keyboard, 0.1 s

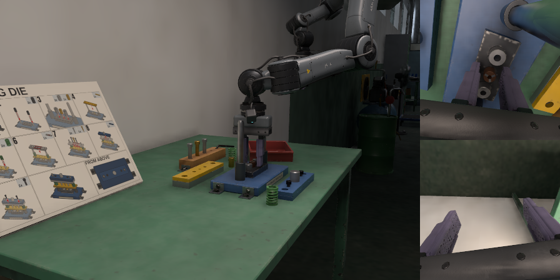R 415 93 1868, 0 100 0, -27 0 -96, 94. L 113 252 1069, 0 100 -1, -94 1 33, 31. Base. Camera 1160, 0 18 98, 100 0 0

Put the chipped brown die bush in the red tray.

L> f1
